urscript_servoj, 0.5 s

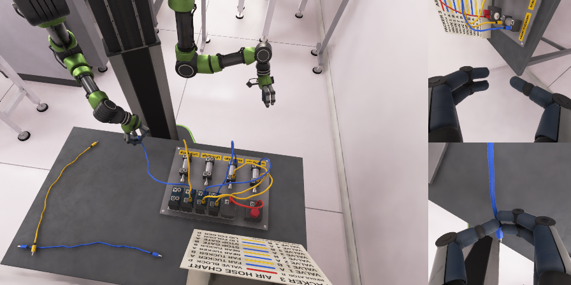R joints -13 -40 123 41 -70 80, 245 -117 65, 25 3 -97, 13 -99 1, 0, tips 0 -9 126, 12 5 132, -12 9 130. L joints 64 -9 120 20 -99 -74, 383 480 216, 87 -17 -47, -43 21 -88, 31, tips 0 24 129, 12 -24 130, -12 -24 130. Torso joints 751. Base. Camera 925 -40 1073, -46 22 -86, 39 92 2
servoj([-0.2269, -0.7034, 2.1455, 0.7188, -1.2138, 1.3916]) # right
rq_move(255) # right
set_thumb([0.000, -0.009, 0.126]) # right
set_index([0.012, 0.005, 0.132]) # right
set_middle([-0.012, 0.009, 0.130]) # right
servoj([1.1087, -0.1528, 2.0869, 0.3531, -1.7326, -1.2857]) # left
rq_move(193) # left
set_thumb([0.000, 0.024, 0.129]) # left
set_index([0.012, -0.024, 0.130]) # left
set_middle([-0.012, -0.024, 0.130]) # left
set_torso([0.751])
set_base([0.000, 0.000, 0.0000])

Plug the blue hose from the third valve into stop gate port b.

servoj([-1.0036, -0.6993, 2.2261, 0.3795, -0.7938, 1.9709]) # right
set_thumb([0.000, 0.001, 0.119]) # right
set_index([0.012, -0.008, 0.122]) # right
set_middle([-0.012, -0.001, 0.124]) # right
servoj([1.1095, -0.1521, 2.0859, 0.3534, -1.7328, -1.2862]) # left
rq_move(192) # left
set_thumb([0.000, 0.024, 0.130]) # left
